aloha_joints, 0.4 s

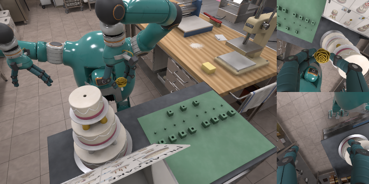R joints 108 96 -56 127 131 -107 -26, 261 -278 297, 0 0 -100, 0 100 0, 126, tips 0 -75 146, 12 74 147, -12 74 147. L joints 142 54 -97 74 -47 106 -2, 423 131 411, 0 1 -100, 63 -78 -1, 32, tips 0 24 145, 12 -25 147, -12 -24 146. Torso joints 486. Base. Camera 854 168 786, -71 4 -71, 8 100 -2
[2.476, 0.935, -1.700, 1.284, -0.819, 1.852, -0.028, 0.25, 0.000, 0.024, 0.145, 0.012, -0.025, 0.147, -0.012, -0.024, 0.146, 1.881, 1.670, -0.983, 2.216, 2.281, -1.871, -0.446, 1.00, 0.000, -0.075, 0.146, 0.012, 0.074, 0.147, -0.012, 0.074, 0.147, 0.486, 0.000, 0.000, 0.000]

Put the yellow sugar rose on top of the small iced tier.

[2.492, 0.623, -1.673, 0.836, -0.814, 1.989, -0.119, 0.13, 0.000, 0.016, 0.142, 0.012, -0.017, 0.145, -0.012, -0.017, 0.145, 1.873, 1.668, -0.989, 2.214, 2.277, -1.866, -0.451, 1.00, 0.000, -0.075, 0.146, 0.012, 0.074, 0.147, -0.012, 0.074, 0.147, 0.487, 0.000, 0.000, 0.000]
